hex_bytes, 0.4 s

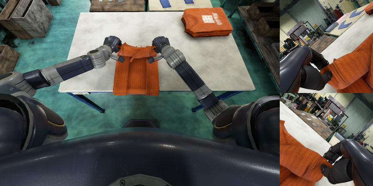R 95 529 503, -12 88 46, -23 -47 85, 1, tips 18 45 121, 22 62 126, 4 60 125, -12 56 122, -27 56 109. L -131 530 506, 11 88 45, -22 47 -86, 1, tips 17 -45 122, 21 -61 126, 4 -60 126, -13 -54 122, -27 -55 109. Base. Head 0 69. Camera 1452, 0 93 36, 100 0 0

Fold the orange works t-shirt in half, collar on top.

7FD80780B800800800FFF8008008008008008008008008008008008008008008007FD7FA80B800800800FFF8008008008008008008008008008008008008008008007C3800800800800
